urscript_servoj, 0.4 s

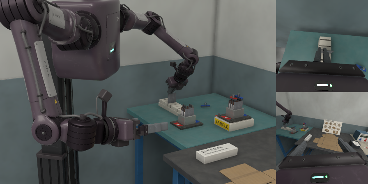R joints 5 113 -80 110 68 49 -105, 342 -375 351, 61 78 -14, 79 -58 21, 110. L joints 66 74 -110 59 -70 -18 34, 242 720 109, -43 47 -77, 75 67 -1, 7. Torso joints 923. Base. Camera 532 -1297 732, -22 93 -29, 97 23 1
servoj([0.0934, 1.9802, -1.3930, 1.9276, 1.1808, 0.8531, -1.8400]) # right
rq_move(0) # right
servoj([1.1455, 1.2966, -1.9139, 1.0266, -1.2262, -0.3223, 0.5897]) # left
rq_move(239) # left
set_torso([0.923])
set_base([0.000, 0.000, 0.0000])

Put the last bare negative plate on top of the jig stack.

servoj([0.0937, 1.9806, -1.3959, 1.9274, 1.1842, 0.8542, -1.8395]) # right
servoj([1.2651, 1.4965, -1.8627, 1.3222, -1.2896, -0.5083, 0.4822]) # left
rq_move(255) # left
set_base([0.000, 0.000, -0.0003])
